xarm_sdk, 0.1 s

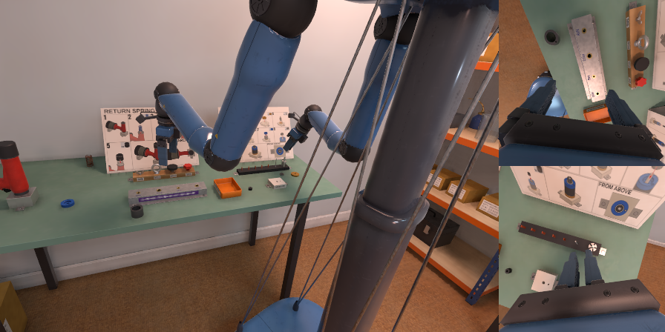R 508 -347 137, 47 5 -88, 16 -99 3, 16. L 551 243 201, 8 0 -100, 74 -67 5, 94. Base. Camera -294 581 603, 68 -59 -43, -62 -78 8
right.set_servo_cartesian([507.8, -346.9, 137.4, 178.3, -28.1, 10.2])
right.set_gripper_position(141)
left.set_servo_cartesian([551.4, 243.4, 201.1, 176.9, -3.1, 47.9])
left.set_gripper_position(850)
base.move(0.0, 0.0, 0.0)

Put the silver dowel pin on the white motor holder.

right.set_servo_cartesian([506.1, -334.4, 130.0, 179.8, -28.9, 9.0])
left.set_servo_cartesian([551.6, 243.1, 201.0, 176.9, -3.1, 47.9])
